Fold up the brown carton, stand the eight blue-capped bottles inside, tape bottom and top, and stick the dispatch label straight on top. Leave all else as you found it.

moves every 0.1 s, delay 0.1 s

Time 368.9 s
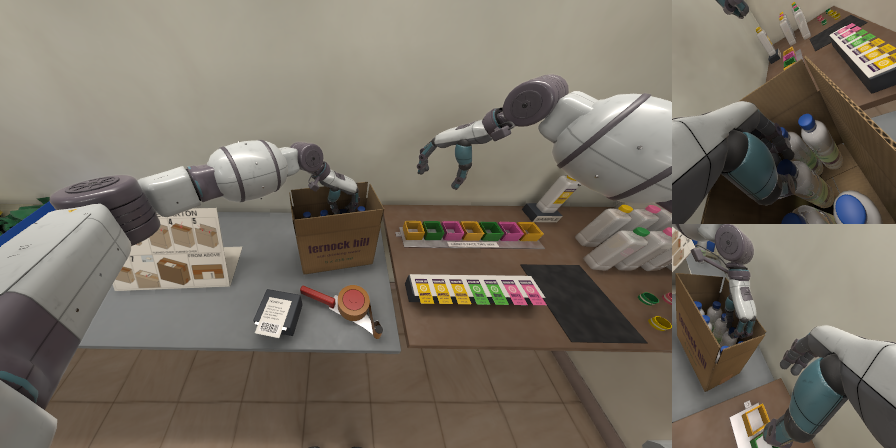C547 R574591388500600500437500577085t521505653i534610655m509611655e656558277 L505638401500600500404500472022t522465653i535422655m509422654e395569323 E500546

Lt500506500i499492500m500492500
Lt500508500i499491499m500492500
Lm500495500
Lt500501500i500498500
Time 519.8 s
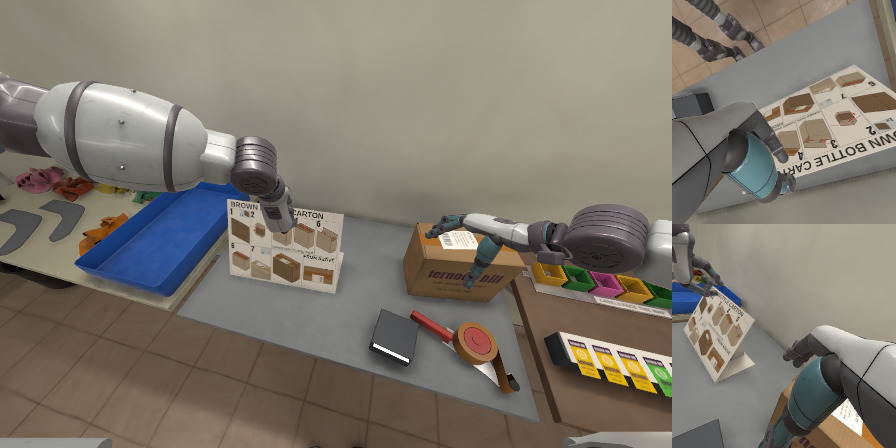C547 R572612329467594501466488593119t521486652i534630654m509630655e672537223 L464609371510553584493416553008t521462653i523422655m509445593e366511303 E500546

R526523475498500497500e497480478
R526525477498500497500
R526526478498500497500
R526527477497500497500
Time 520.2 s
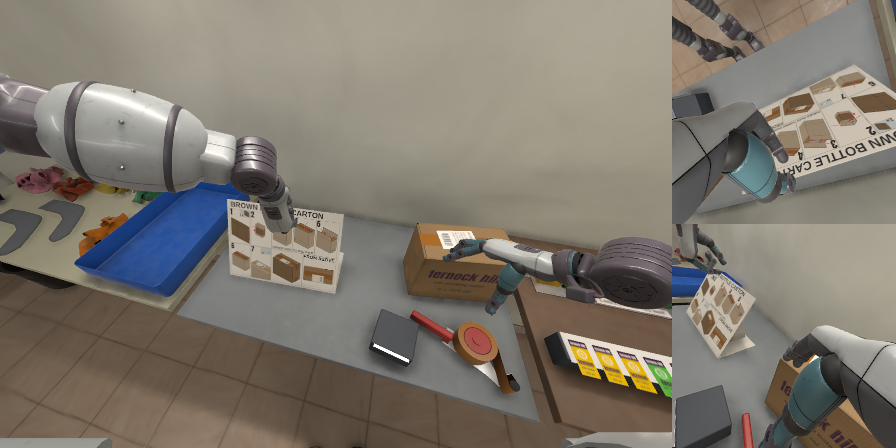C547 R584623318471596498466492594119t521486652i534630654m509630655e672527212 L464609371510553584493416553008t521462653i523422655m509445593e366511303 E500546

R525526477
R524527479498499498500
R521528482498499497500
R517528486498500497500
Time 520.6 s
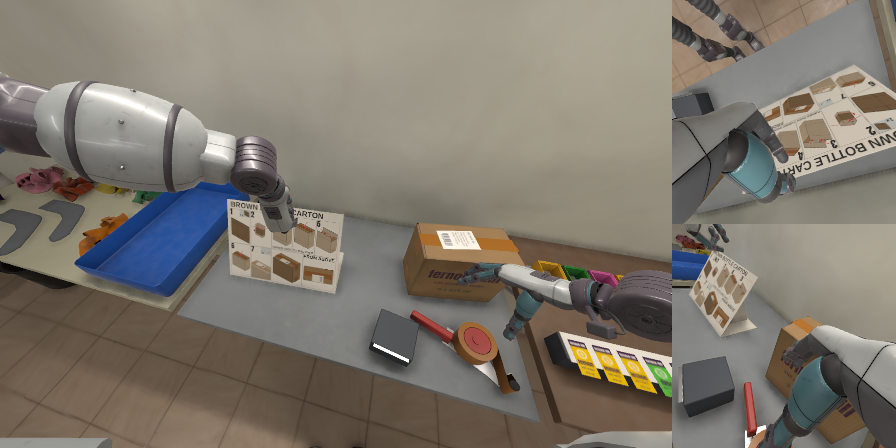C546 R594634308474597496465495594119t521486652i534630654m509630655e670520208 L464609371510553584493416553008t521462653i523422655m509445593e366511303 E500546

R513530489
R510531492499500499500
R509531493499500498500
R508530494
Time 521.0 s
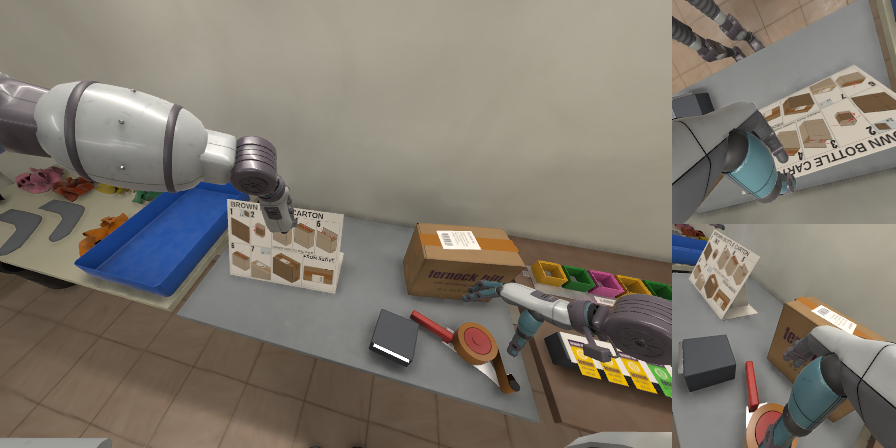C547 R600647304477597494466498594119t521486652i534630654m509630655e671522210 L464609370510553584493416553008t521462653i523422655m509445593e366511303 E500546

R508528494499500499500
R507525495499500499500
R505519496
R503511498499500499500
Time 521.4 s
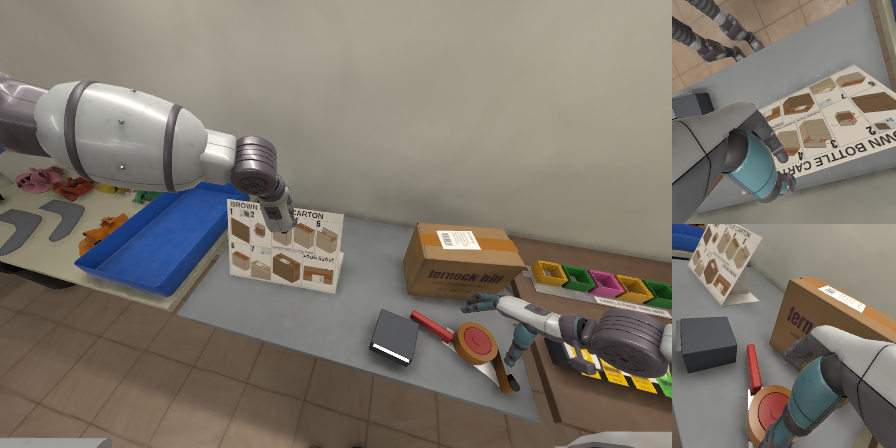C547 R603659301478597493466499594119t521486652i534630654m509630655e672528212 L464609370510553584493416553008t521462653i523422655m509445593e366511303 E500546

R502505499
hold
hold
hold
hold
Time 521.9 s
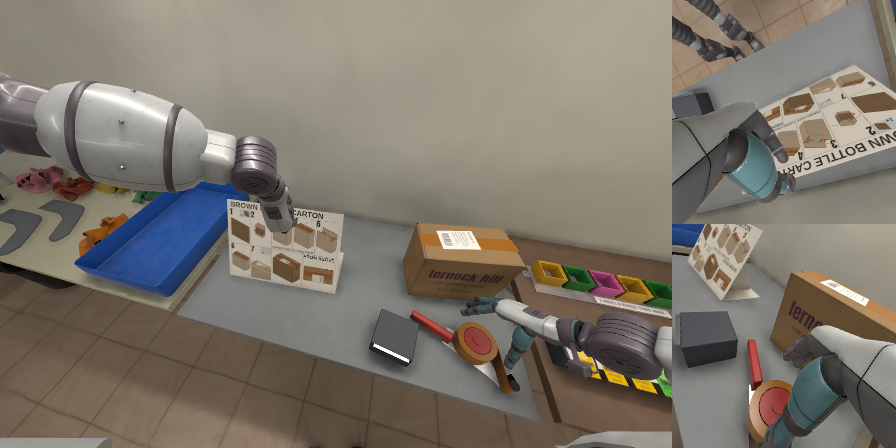C547 R604661301479597492465500594119t521486652i534630654m509630655e672530213 L464609371510553584493416553008t521462653i523422655m509445593e366511303 E500546

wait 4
R501505502
R501513504
R501522505500501500500
R502527506
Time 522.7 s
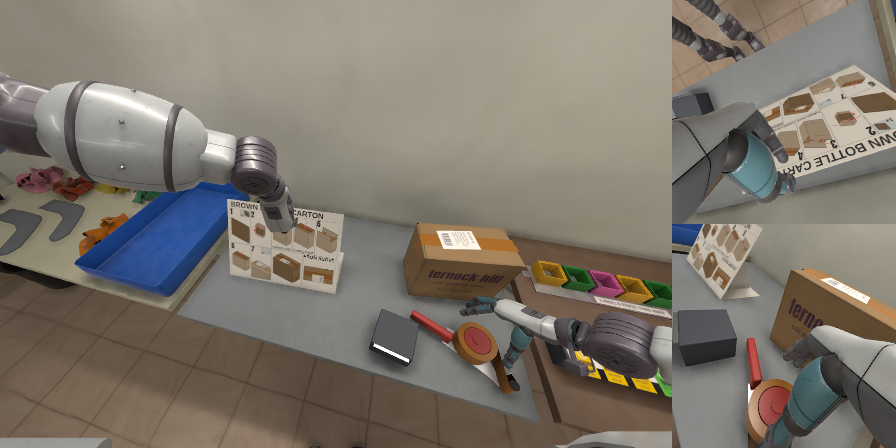C546 R604664301479597492465500594119t521486652i534630654m509630655e672532215 L464609371510553584493416553008t521462653i523422655m509445593e366511303 E500546

R502527505
R501525503
R500521502
R501517501t500501501i500496501m500498500
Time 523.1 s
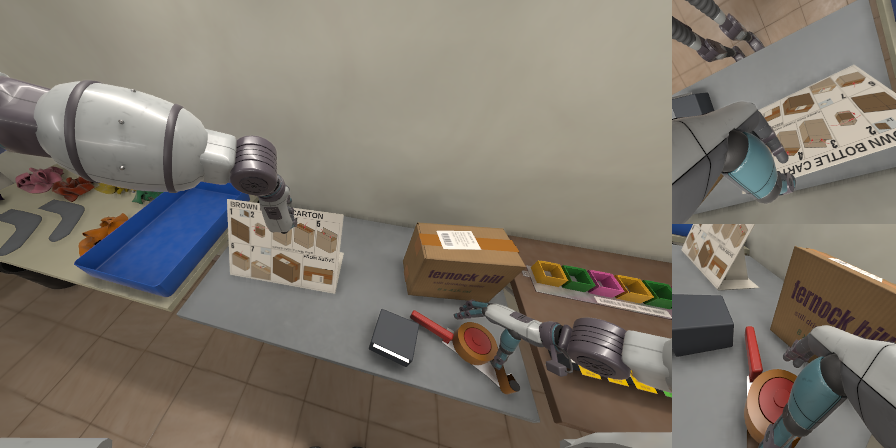C547 R604675303479597492466500594119t521486652i534630654m509630655e672541219 L464609370510553584493416553008t521462653i523422655m509445593e366511302 E500546

R501511500t500504501i500493501m500495500
R501507500t500501500i500494501
R500503501t500499500i500495500m500495500
Rt500499500i500496500m500495500
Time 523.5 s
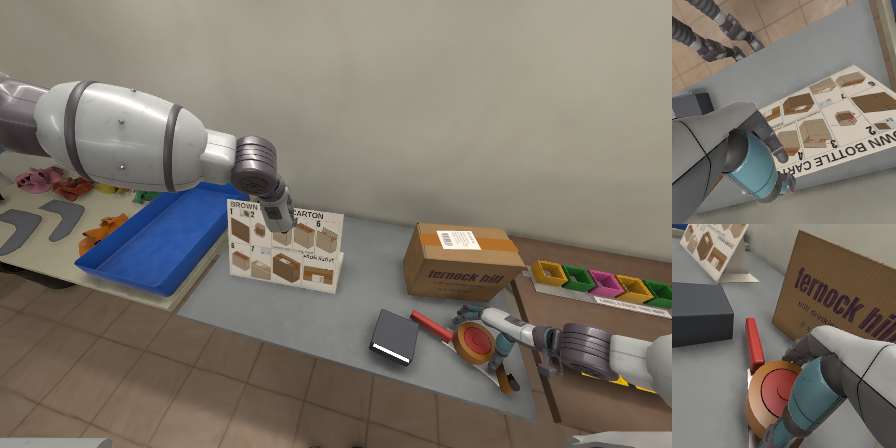C547 R605681303479597492466500594117t522488652i534623655m509626655e672544222 L464609371510553584493416553008t521462653i523422655m509445593e366511303 E500546

Ri500497500m500495500
Ri500496500m500495500
Rm500495500
Ri500497500m500495500
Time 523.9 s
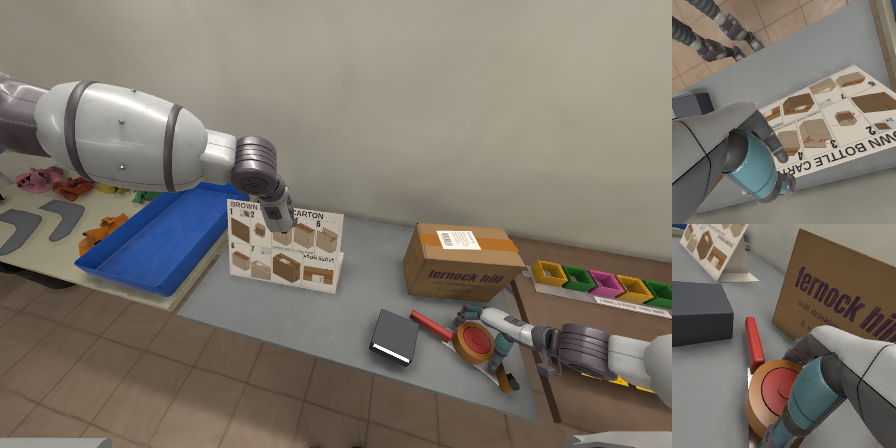C547 R605681303479597492466500594113t522486652i534618655m509620655e672545222 L464609371510553584493416553008t521462653i523422655m509445593e366511303 E500546

Ri500501500m500495500
Rm500495500
Rt500509503i500499500m500498500
Rt500522505i499492501m500493500
Rt500531505i499487501m500488499
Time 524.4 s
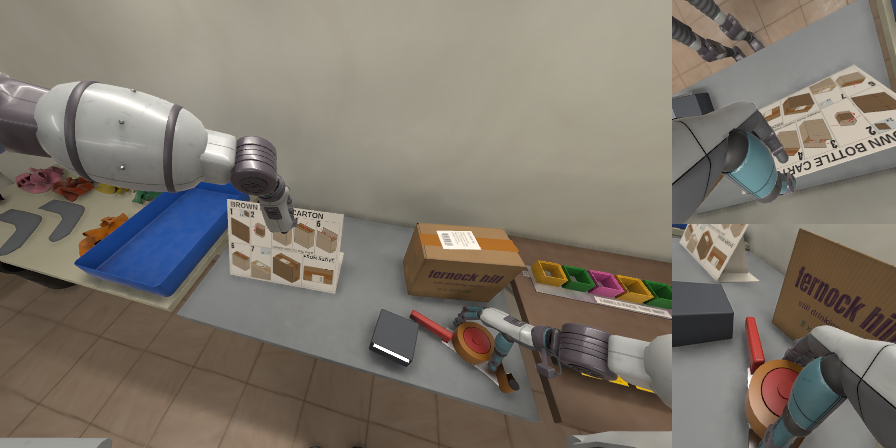C547 R604681303479597492466501594109t522487652i534617655m509615655e672545222 L464609371510553584493416553008t521462653i523422655m509445593e366511303 E500546

Rt499528504m500486499
Ri499486501m500485499
Rt500524503i499485501m500484499
Rt500525503i499484501m500483499
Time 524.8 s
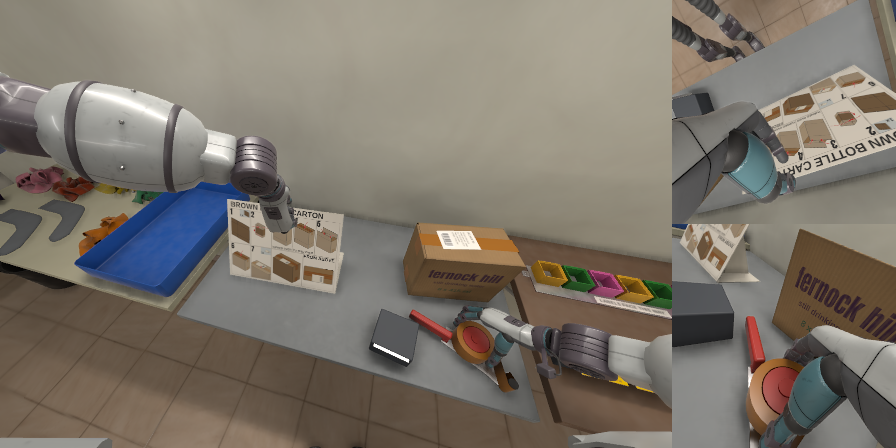C547 R604681303479597492466500594102t522494654i534616655m509616655e672545222 L464609371510553584493416553008t521462653i523422655m509445593e366511303 E500546

R500498500500501500500
R500495500t500527503i499484501m499483498
R498488501
R496480502500499500500t500528503i499483501m500482498
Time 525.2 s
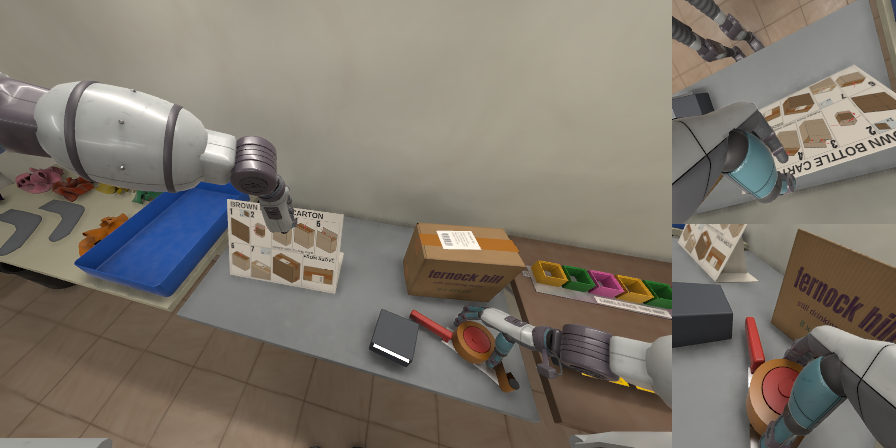C547 R605680303479597492467500594101t522494654i534616655m509616655e672544221 L464609370510553584493416553008t521462653i523422655m509445593e366511302 E500546

R494472502500498500500
R492464503500496500500e500481488
R491460505500496500500
R489459506500495501500
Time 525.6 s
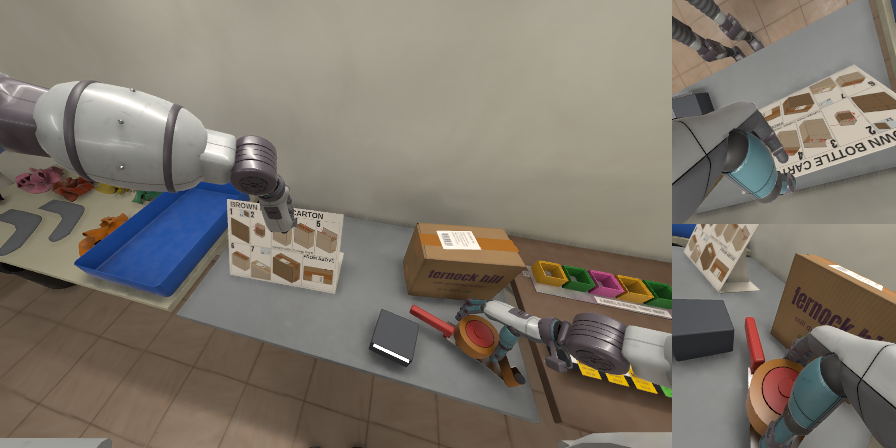C547 R603669304480598492464500593101t521494654i534616655m509616655e672538217 L464608370510553584493416553008t521462653i523422655m509445593e366511302 E500546

R489458506500495501500
R489459505500495501500
R489460507500495500500
R489460509500495500500
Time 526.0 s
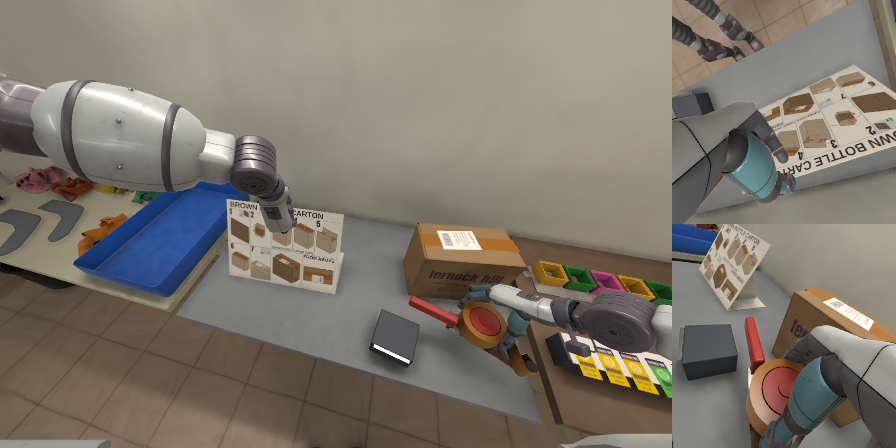C547 R598651306480598491457500590101t521494654i534616655m509616655e672529213 L464608370510553584493416553008t521462653i523422655m509445593e366511302 E500546

R488461512500494501500
R488461514500494501500e500502497 L500500500
R488462515500494500500
R488462515500494500500t502527504i498483501
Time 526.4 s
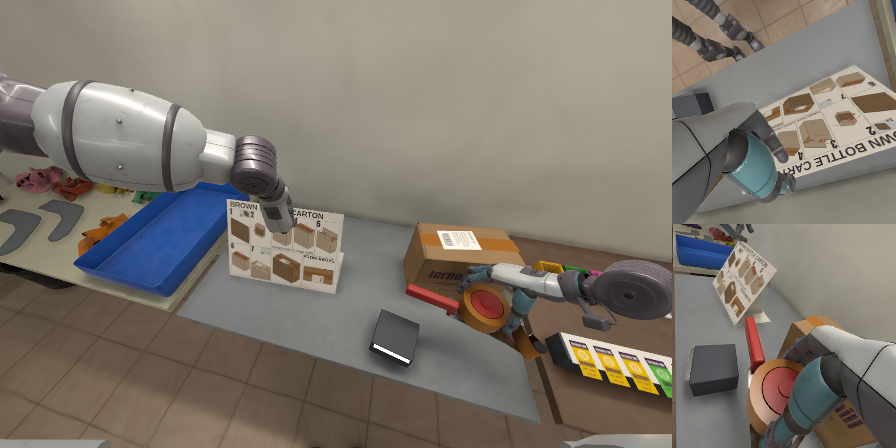C547 R593635311481598489450500587101t521494654i534616655m509616655e672527211 L464609370510553584493416553008t521462653i523422655m509445593e366511302 E500546

R489467513499495501500
R490469513500495501500
R493476510500496500500
R495484506
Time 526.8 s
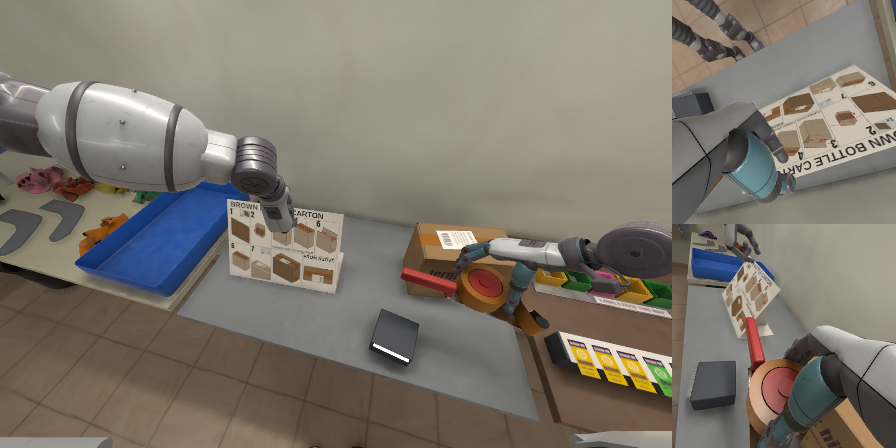C547 R589620318482598487443500582104t522492654i534616655m509616655e672530213 L464609371510553584493416553008t521462653i523422655m509445593e366511303 E500546

R498492503
hold
R500499500
hold
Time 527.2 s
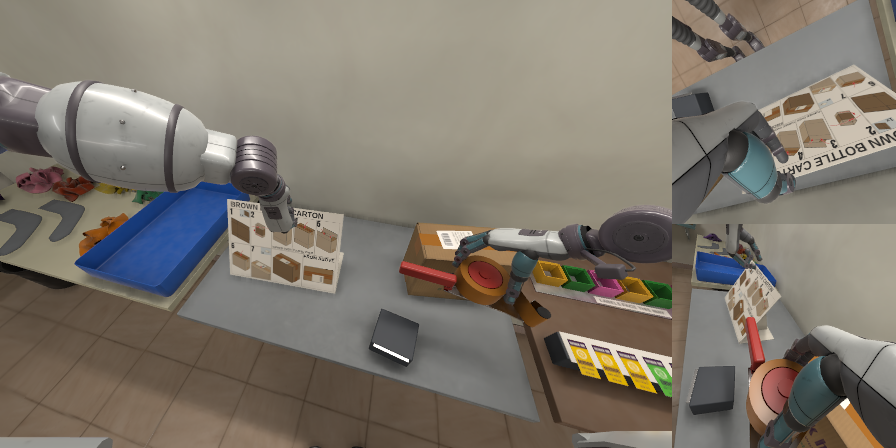C547 R587616320482598487441500581104t522492654i534616655m509616655e672531215 L464609371510553584493416553008t521462653i523422655m509445593e366511303 E500546

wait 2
R498498506500499501500
R495498514
R492497526500498500500t500529504
R489496536500497500500
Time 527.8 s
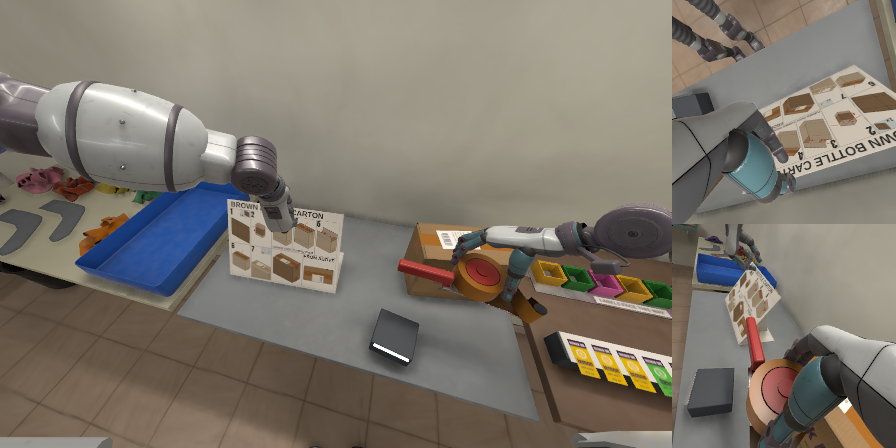C546 R586616322482597487441500581104t522492654i534616655m509616655e672533218 L464609371510553584493416553008t521462653i523422655m509445593e366511303 E500546

R487496543500497500500
R485495547500497500500
R484494548500496500500
R485494547501496500500
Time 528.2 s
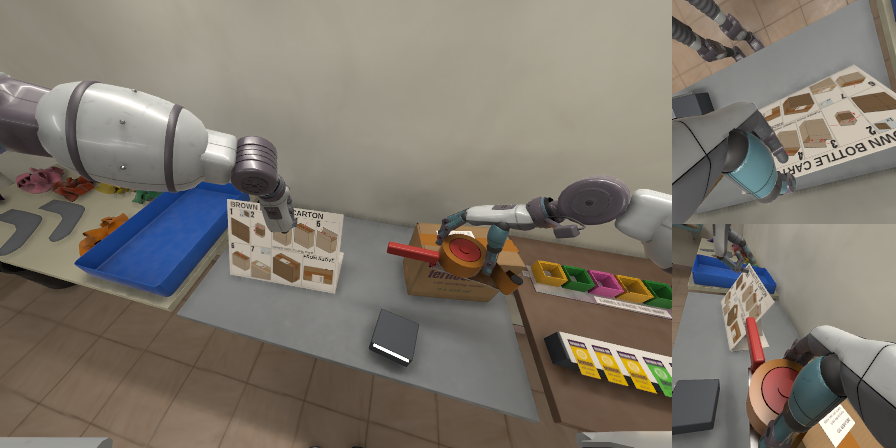C547 R581615339482597485437500578103t522492654i534616655m509616655e671547235 L464609371510553584493416553008t521462653i523422655m509445593e366511303 E500546

R485495547501497500500e486526548
R484496547501497500500e483522548
R482496547501497500500e481521547
R481496546501498500500e478519546
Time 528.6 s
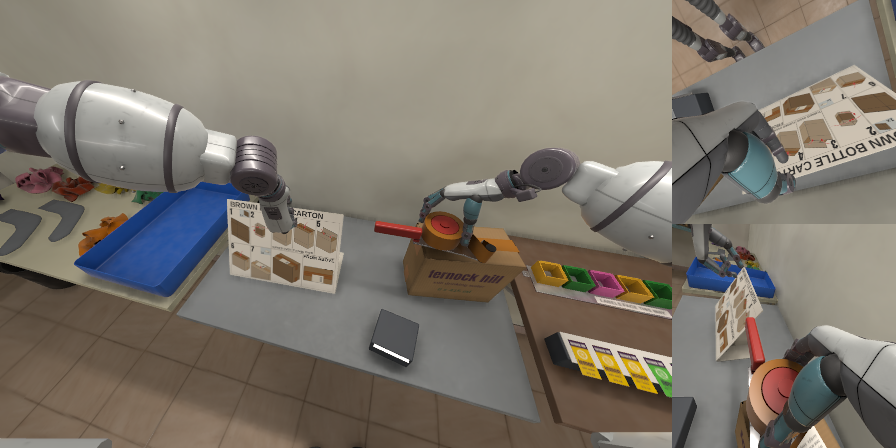C547 R574613360483597484433500574103t522492654i534616655m509616655e665560256 L464609370510553584493416554008t521462653i523422655m509445593e366511303 E500546

R479501544e476518546
R478500545501499499500e475514544
R478500545e473512543
R478500545501499500500e471510541
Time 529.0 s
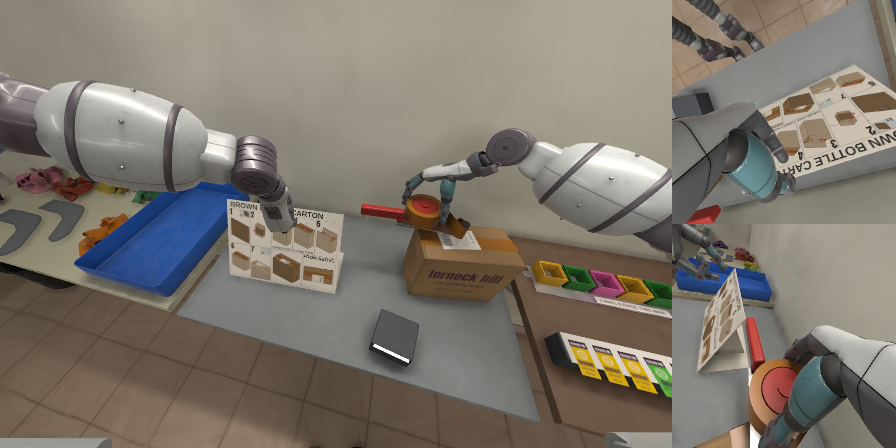C547 R565613379484597484431500572103t522492654i534616655m509616655e655567276 L464609370510553584493416554008t521462653i523422655m509445593e366511302 E500546

R477502543e470509539
R475504540501499500500e469508537
R471510533e470509533
R467514528501499500500t500527504m500482499e471509529
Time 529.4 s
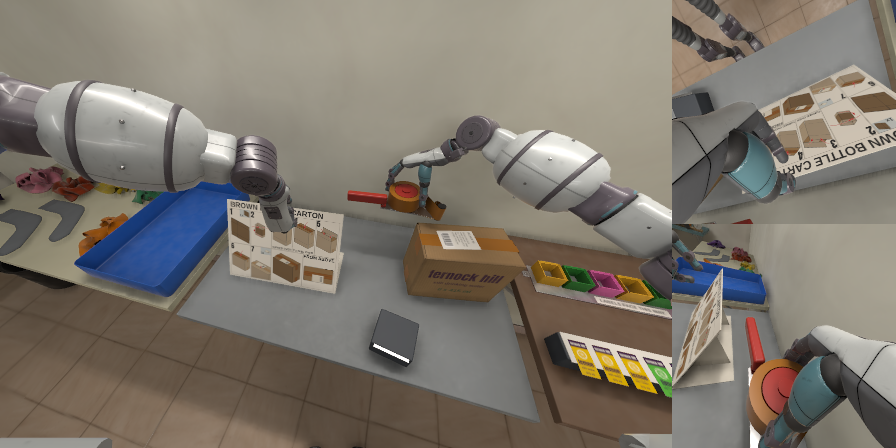C547 R555614398484597483429500571103t522492654i534616655m509616655e641572293 L464609370510553584493416554008t521462653i523422655m509445593e366511303 E500546

R464519522501499500500e471511525
R461522518501499500500e471512522
R460524516501499500500e470512521
R460525515501499500500e469512520
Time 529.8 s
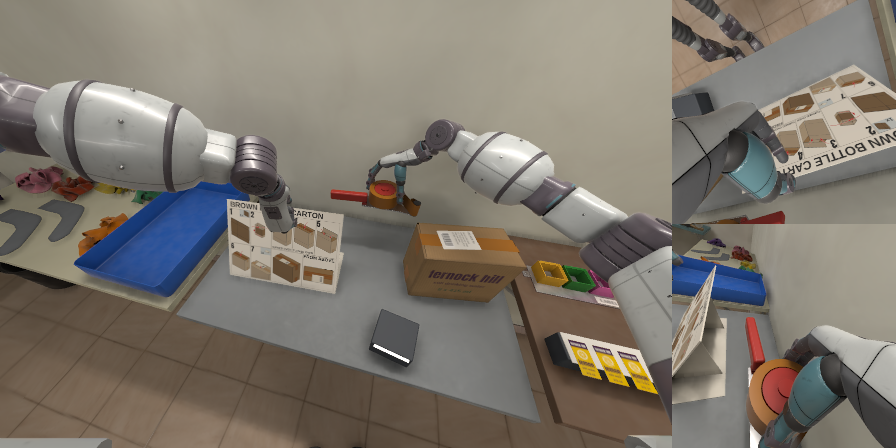C547 R539622408484597483428500569103t522492654i534616655m509616655e628576305 L464609370510553584493416553008t521462653i523422655m509445593e366511302 E500546

R461525515501499500500e469512518
R463527513501499500500e468513516
R466530511501498500500e470514513
R468530509501498500500e471514511
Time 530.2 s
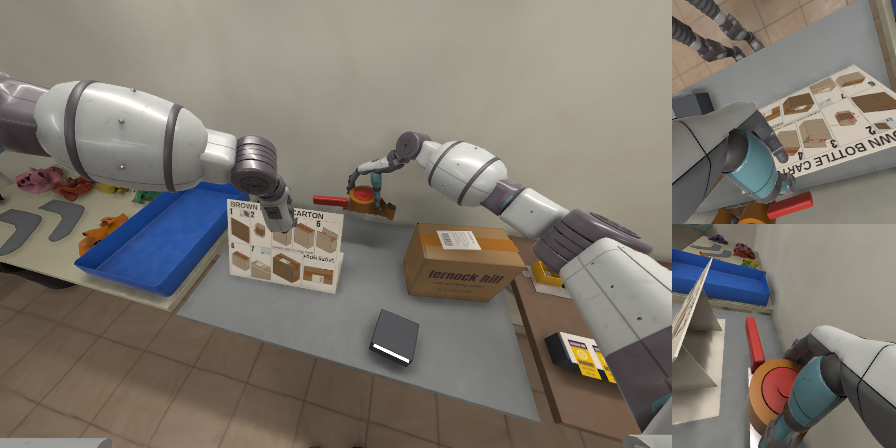C547 R523634415485597483427501568103t522492654i534616655m509616655e614582314 L464609370510553584493416554008t521462653i523422655m509445593e366511303 E500546

R470533507501498500500e471515510
R471534506501498501500e471515508
R472534506500498501500e470515507
R473533506500498500500e468514507
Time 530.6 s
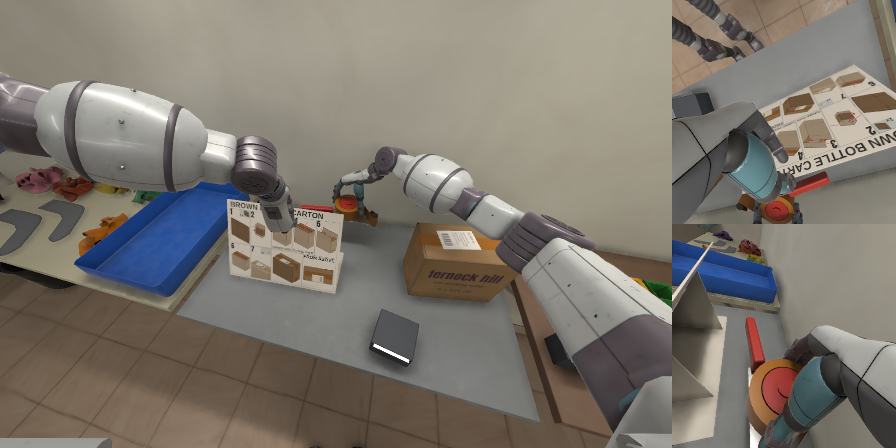C547 R509648418485597483424500565103t522492654i534616655m509616655e600588318 L464609370510553584493416553008t521462653i523422655m509445593e366511303 E500546

R474532506501498500500e468513507
R475529505501498500500e469511505
R478527504501498500500e471510504
R481525503501498500500e473509504
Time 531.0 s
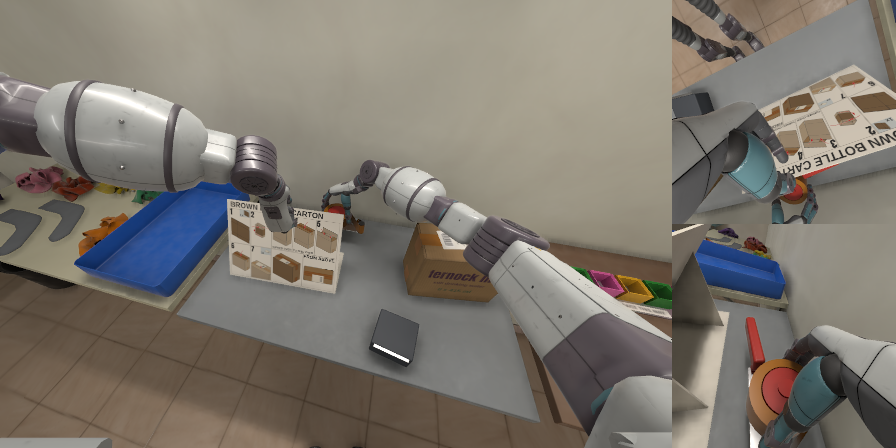C547 R498662421486597482422500563103t522492654i534616655m509616655e586593321 L464609371510553584493416553008t521462653i523422655m509445593e366511302 E500546

R483522503501498500500e475507503
R484520502500498500500e475506503
R486519501500498500500t499527504
R489518501
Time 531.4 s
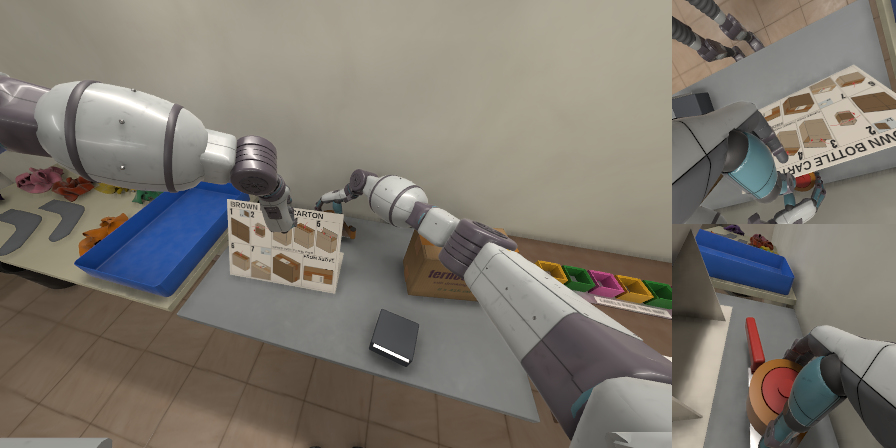C547 R490673422486597482420500560103t522492654i534616655m509616655e574597323 L464609371510553584493416553008t521462653i523422655m509445593e366511302 E500546

R492514501501499500500
R495510501
R499507500
R500503500500500500500
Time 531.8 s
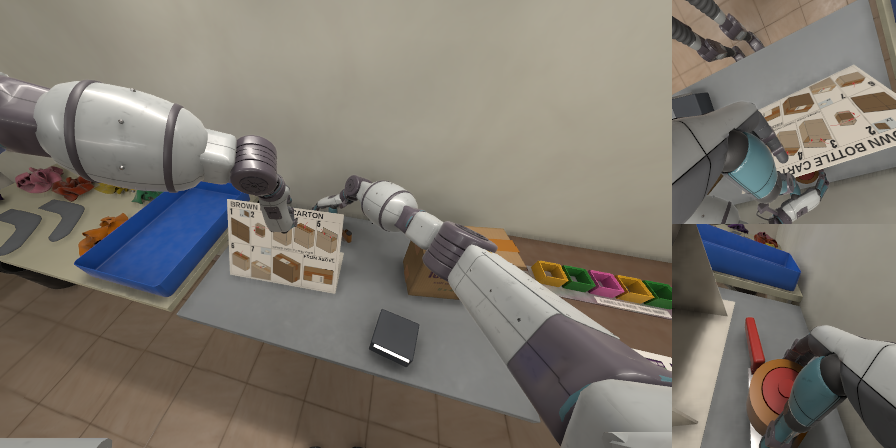C547 R486680422487597482419500559103t521492653i534616655m509616655e566599323 L464609370510553584493416553008t521462653i523422655m509445593e366511302 E500546

Rt501526504
hold
hold
hold
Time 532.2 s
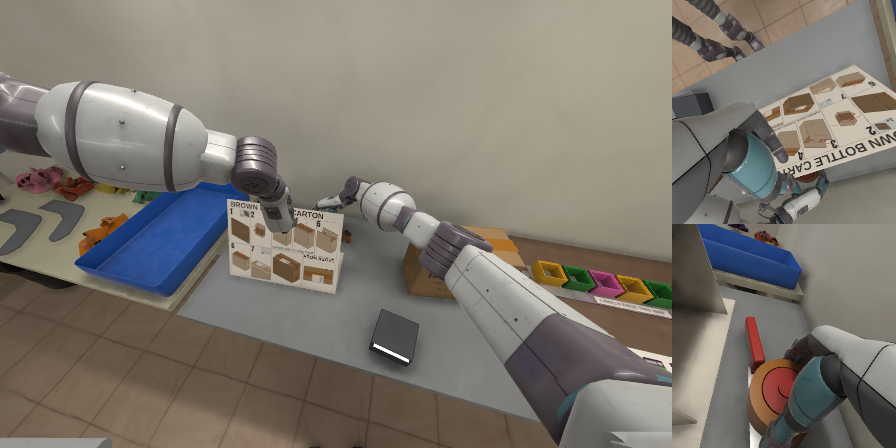C547 R486681423487597482419500559103t521492654i534615655m509616655e565599323 L464609371510553584493416553008t521462653i523422655m509445593e366511303 E500546

R500499500
R500499500500500500500
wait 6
Rt501524504m500483499
R500500500t500511503i499492501m500492500
Rt499500500i500501500m500500501
Rt499500500m500501500
Rt500501500i500501500m500501500
Rt500501500
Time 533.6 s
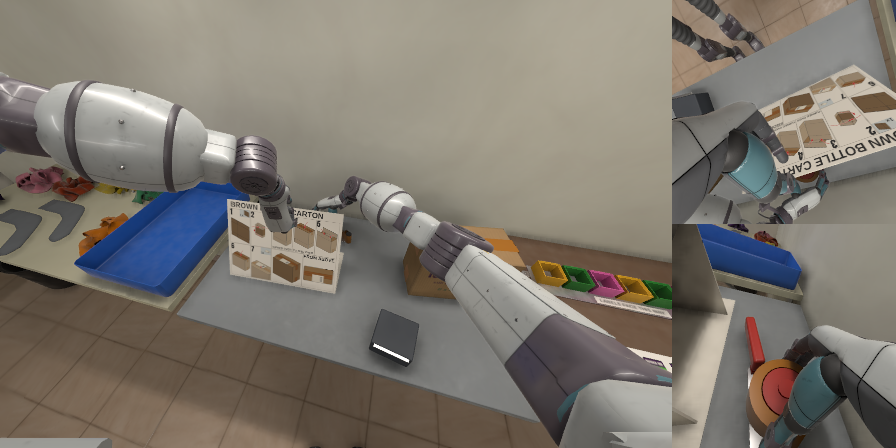C547 R486681423487597482419500559108t521489653i534617655m509617655e565599323 L464609371510553584493416553008t521462653i523422655m509445593e366511303 E500546

R500500500t501500500i500501500m500501500
Rt500498499i500506500m500506499
Rt501497499i500509500m500512499
Rm500511500
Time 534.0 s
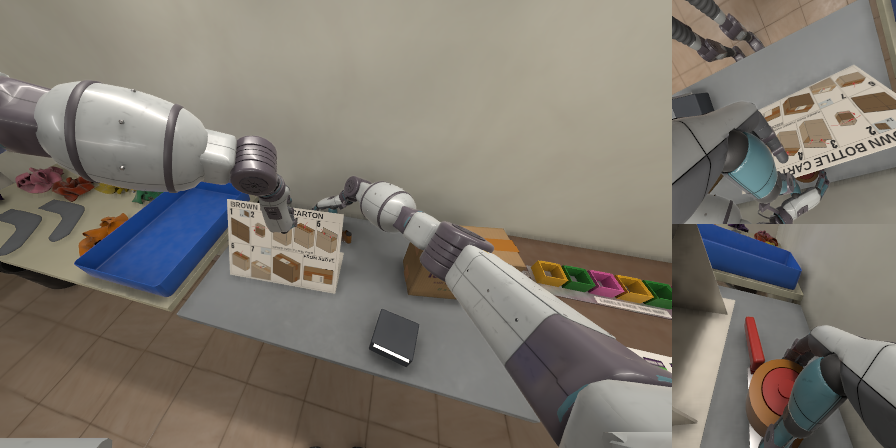C547 R486681423487597482419500559110t521489652i534620655m509619655e565599323 L464609370510553584493416553008t521462653i523422655m509445593e366511303 E500546

Rt500498500i500505499m500506500
hold
hold
hold
